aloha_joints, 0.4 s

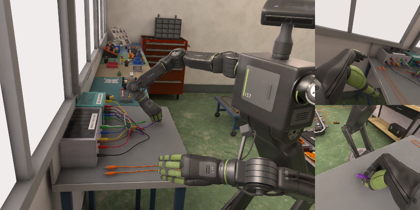R joints 85 70 -115 76 -57 94 78, 296 -451 27, -40 -18 -90, -35 94 -4, 1, tips 15 34 125, 16 56 126, 6 44 73, -10 40 65, -21 39 59. L joints 32 50 -27 99 102 -42 14, 527 160 191, -2 -85 -53, -96 17 -23, 96, tips 15 12 123, 21 -106 124, 4 -106 125, -13 -107 122, -28 -104 102. Torso joints 455. Base. Camera 872 685 602, -42 -83 -36, -90 42 6
[0.557, 0.878, -0.475, 1.731, 1.779, -0.738, 0.244, 1.00, 0.015, 0.012, 0.123, 0.021, -0.106, 0.124, 0.004, -0.106, 0.125, -0.013, -0.107, 0.122, -0.028, -0.104, 0.102, 1.475, 1.224, -2.000, 1.335, -0.990, 1.633, 1.359, 0.01, 0.015, 0.034, 0.125, 0.016, 0.056, 0.126, 0.006, 0.044, 0.073, -0.010, 0.040, 0.065, -0.021, 0.039, 0.059, 0.455, 0.000, 0.000, 0.000]

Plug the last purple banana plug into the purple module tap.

[0.557, 0.878, -0.475, 1.731, 1.779, -0.738, 0.245, 1.00, 0.015, 0.012, 0.123, 0.021, -0.106, 0.124, 0.004, -0.106, 0.125, -0.013, -0.107, 0.122, -0.028, -0.104, 0.102, 1.557, 1.274, -1.993, 1.530, -1.232, 1.614, 1.337, 0.00, 0.016, 0.046, 0.121, 0.018, 0.046, 0.122, 0.006, 0.044, 0.069, -0.010, 0.040, 0.061, -0.020, 0.040, 0.055, 0.455, 0.000, 0.000, 0.000]
